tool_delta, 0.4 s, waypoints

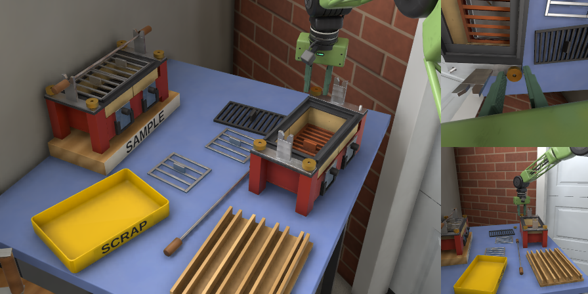R 238 671 1108, 0 100 0, -95 0 30, 34. Base. Camera 797, 1 60 80, 100 -1 0

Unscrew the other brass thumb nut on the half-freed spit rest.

R500500500500500575500 B500500500
